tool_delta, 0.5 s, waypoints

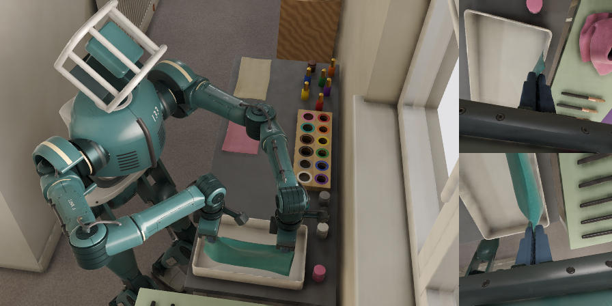R -46 1220 786, 0 100 0, -17 0 -99, 3. L 148 1220 754, 1 100 0, -16 1 -99, 2. Base. Camera 1399, 0 75 67, 100 0 0

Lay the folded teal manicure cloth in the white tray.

R503493556494501499497 L502492558494500499498 B500500500
